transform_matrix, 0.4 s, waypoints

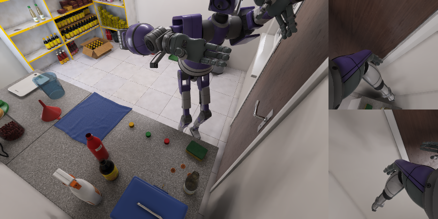R 538 -372 1424, 88 -19 43, 31 92 -23, 96, tips 15 -12 123, 21 106 124, 4 106 125, -13 107 122. L 459 -86 1440, 75 -51 -41, -43 -86 29, 96, tips 15 12 123, 21 -106 124, 4 -106 125, -13 -107 122. Camera 841 -563 1632, -62 20 -76, 30 95 0
right matrix: 0.358 0.311 0.880 0.538 -0.333 0.923 -0.191 -0.372 -0.872 -0.225 0.435 1.424; gripper: 0.096; thumb: 0.015 -0.012 0.123; index: 0.021 0.106 0.124; middle: 0.004 0.106 0.125; ring: -0.013 0.107 0.122
left matrix: 0.501 -0.426 0.753 0.459 0.042 -0.857 -0.513 -0.086 0.864 0.289 -0.412 1.440; gripper: 0.096; thumb: 0.015 0.012 0.123; index: 0.021 -0.106 0.124; middle: 0.004 -0.106 0.125; ring: -0.013 -0.107 0.122

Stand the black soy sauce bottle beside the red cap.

right matrix: 0.435 0.187 0.881 0.557 0.722 0.513 -0.465 -0.478 -0.539 0.838 0.088 1.407
left matrix: 0.501 -0.426 0.753 0.459 0.042 -0.857 -0.513 -0.086 0.865 0.289 -0.411 1.440
